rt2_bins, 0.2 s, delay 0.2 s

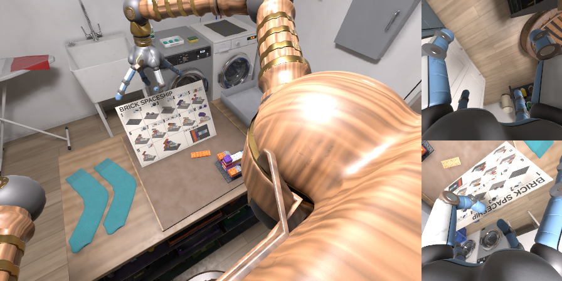R 740 -449 1188, 1 5 -100, 100 -9 0, 42, tips 0 -31 163, 146 0 157, 0 31 163, -146 0 157. L 554 476 1067, 0 0 -100, 0 -100 0, 195, tips 0 110 179, 110 0 179, 0 -110 179, -110 0 179. Base. Head -50 48. Camera 88 -62 1665, 43 -51 -75, -76 -65 0

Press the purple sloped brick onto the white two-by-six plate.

0 163 131 114 130 129 104 200 128 128 128 128 128 128 128 128 128 128 128 128 128 128 128 128 128 128 0 128 128 128 128 128 128 128 128 128 128 128 128 128 128 128 128 128
